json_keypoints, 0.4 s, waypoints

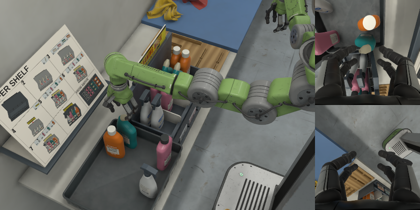R 250 -538 211, 0 0 -100, -70 71 0, 50, tips 19 -33 146, 18 33 147, -18 33 147, -18 -33 146. L 667 237 222, 0 0 -100, 99 -15 0, 52, tips 18 34 147, 18 -34 146, -18 -34 147, -18 34 147. Base. Camera 200 914 1311, 26 -55 -79, -91 -42 0
{"right": {"points": [250.5, -537.6, 331.3, 274.6, -562.6, 211.2, 225.5, -512.9, 211.3], "thumb": [18.5, -32.8, 146.1], "index": [18.4, 33.2, 146.6], "middle": [-18.4, 33.2, 146.6], "ring": [-18.4, -33.1, 146.3]}, "left": {"points": [666.7, 237.4, 341.7, 702.1, 231.9, 221.6, 631.1, 242.9, 221.7], "thumb": [18.2, 33.8, 146.9], "index": [18.4, -34.0, 146.5], "middle": [-18.4, -33.6, 146.8], "ring": [-18.4, 33.6, 146.7]}, "base": [0.0, 0.0, 0.000]}

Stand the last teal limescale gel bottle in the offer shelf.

{"right": {"points": [250.2, -537.9, 331.1, 274.9, -562.9, 211.2, 225.5, -513.2, 211.1], "thumb": [18.5, -32.9, 146.1], "index": [18.4, 33.3, 146.5], "middle": [-18.4, 33.4, 146.5], "ring": [-18.4, -33.2, 146.2]}, "left": {"points": [666.5, 236.7, 329.2, 697.3, 232.1, 209.2, 635.2, 241.7, 209.3], "thumb": [18.2, 27.9, 146.9], "index": [18.4, -29.0, 146.5], "middle": [-18.4, -28.6, 146.8], "ring": [-18.4, 28.6, 146.7]}, "base": [-0.5, -0.1, 0.000]}
